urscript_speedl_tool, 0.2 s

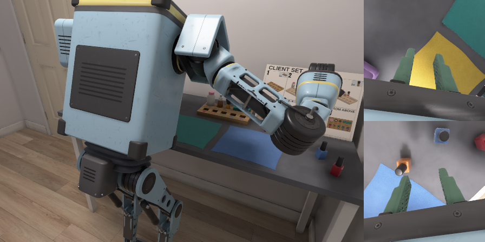R 480 393 732, 11 99 5, 33 1 -94, 46. L -124 319 1148, 39 92 -1, -4 1 -100, 31. Base. Camera 1314, 0 45 89, 100 -1 0

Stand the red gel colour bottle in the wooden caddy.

speedl(in_tool([0.004, 0.197, 0.036, 0.02, 0.04, -0.26]), a=5) # right
rq_move(149) # right
speedl(in_tool([0.000, 0.000, 0.000, 0.00, 0.00, 0.00]), a=5) # left
rq_move(183) # left
set_base([0.000, 0.000, 0.00])
